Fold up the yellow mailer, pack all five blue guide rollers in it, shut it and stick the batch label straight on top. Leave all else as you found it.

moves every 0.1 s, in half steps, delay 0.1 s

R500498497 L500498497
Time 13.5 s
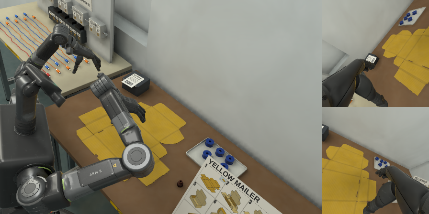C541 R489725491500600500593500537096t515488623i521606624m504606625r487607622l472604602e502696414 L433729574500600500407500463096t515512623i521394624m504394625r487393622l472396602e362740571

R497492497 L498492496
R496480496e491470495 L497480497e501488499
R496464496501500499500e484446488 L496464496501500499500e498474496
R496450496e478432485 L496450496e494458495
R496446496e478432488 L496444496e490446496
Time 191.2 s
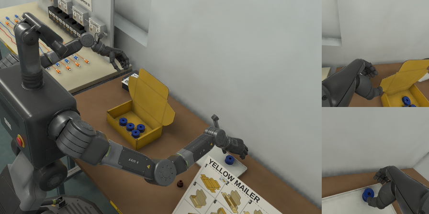C541 R613770497516595527598482503054t515512624i521582625m504581625r488581622l472584609e522729430 L475733592552564443426500433036t515479625i521428625m504428625r487427622l473426609e367732571

R500548500
R499534499
R499518499
R499506499
hold
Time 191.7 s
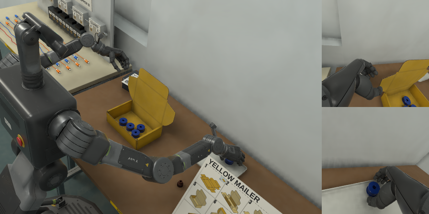C541 R613781498516595527598483504054t515512624i521582625m504581625r488581622l472584609e520731434 L476733592552564443426500433036t515479625i521428625m504428625r487427622l473426609e367732571

R499498499
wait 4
R498496496
hold
hold
hold
Rt500506500i500494500m500494500r500494500l500494500
Rt500512500i500489500m500489500r500489500l500488500
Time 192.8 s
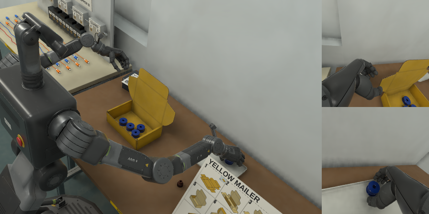C541 R613782497516595527598482504054t515512624i521582625m504581625r488581622l472584609e520731433 L476733592552564443426500433036t515479625i521428625m504428625r487427622l473426609e367732571

Rt500512500i500488500m500488500r500488499l500487500
Rt500502500i500498500m500499500r500495499l500495500
Rt501514497i499493498m500497499r500496500l500497500
Rt503528491i499486496m501494497
Rt504536486i499480494m501490496
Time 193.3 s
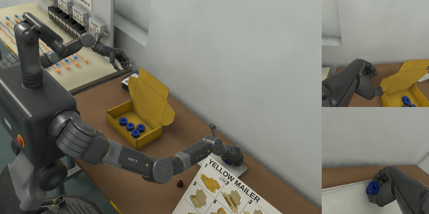C541 R613782497516595527598482504035t515522624i521572625m504572625r488570621l472571609e520731433 L476733592552564443426500433036t515479625i521428625m504428625r487427622l473426609e367732571

Rt503532488m501490497
Rt503531488i499476493m500489497r500498500l500497500
hold
Rt504529489i499477494
Rt504528490i499478494m501490497
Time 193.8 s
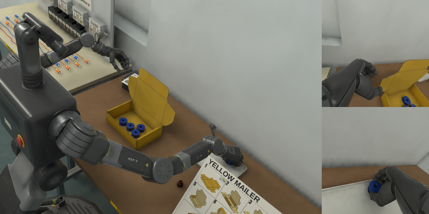C541 R613782497516595527598482504029t514527623i522572625m504571625r488566622l472568609e520731433 L476733592552564443426500433036t515479625i521428625m504428625r487427622l473426609e367732571

R499496499t504526491i499480495
R497494500t504524492i498481495m501491498
R499488499t504522493i498482495m500492498
R499478499t503521494i499483496e508492491
R489454501t502520494m500493498
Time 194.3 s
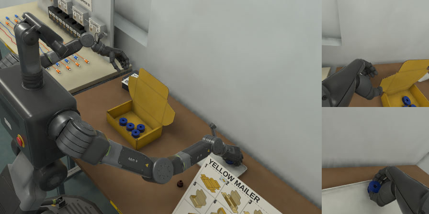C541 R613781498516595527598482504029t515527623i521572625m504570625r488566622l472567609e520731433 L476733592552564443426500433036t515479625i521428625m504428625r487427622l473426609e367732571

R468420503t502519494i499484496
R431414508500502500500t502518495i499485496m500494498
R390440512
R361464515499504501500t502519495
R351472517500504503500t502520494m501494498e471534461
